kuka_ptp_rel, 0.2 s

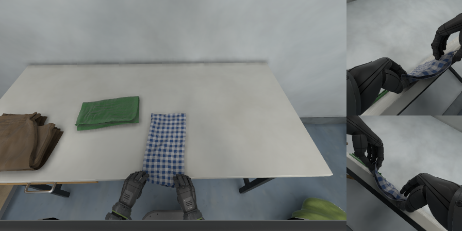R joints -11 28 -72 96 -109 -62 121, 272 -12 805, 77 27 -58, 56 14 81, 19, tips 13 23 105, 17 54 106, 3 55 105, -11 54 103, -23 56 92. L joints 4 50 -88 108 -97 -66 127, 281 108 819, 69 -33 -64, -61 21 -77, 0, tips 14 -38 101, 18 -50 105, 3 -50 105, -11 -45 102, -23 -47 92. Torso joints 794. Base. Head 0 54. Camera 123 1 1454, 58 0 -81, 0 -100 0

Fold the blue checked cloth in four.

R: PTP_REL {A1 -0.46, A2 0.30, A3 0.21, A4 0.80, A5 0.72, A6 0.41, A7 -0.81}
R: GRIP(11.2)
R: SET_thumb({thumb_x 0.1, thumb_y 2.2, thumb_z 0.1})
R: SET_index({index_x 0.0, index_y -2.8, index_z 0.1})
R: SET_middle({middle_x 0.0, middle_y -3.2, middle_z 0.0})
R: SET_ring({ring_x 0.0, ring_y -2.4, ring_z 0.0})
R: SET_little({little_x -0.1, little_y -4.2, little_z 0.0})
